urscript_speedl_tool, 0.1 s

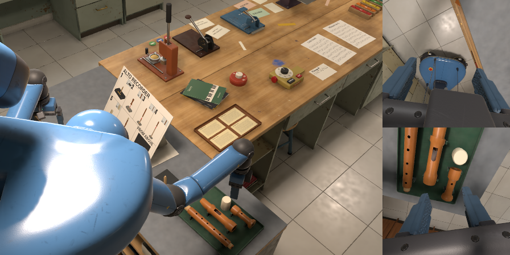R 243 1213 883, 3 100 -3, 33 2 94, 51. L -487 1100 1071, 0 100 0, 99 0 10, 94. Base. Camera 1409, 4 71 70, 100 -6 0

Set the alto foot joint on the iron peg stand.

speedl(in_tool([-0.080, 0.013, 0.018, 0.04, -0.02, 0.69]), a=5) # right
rq_move(115) # right
speedl(in_tool([0.000, 0.000, 0.000, 0.00, 0.00, 0.00]), a=5) # left
rq_move(0) # left
set_base([0.000, 0.000, 0.00])
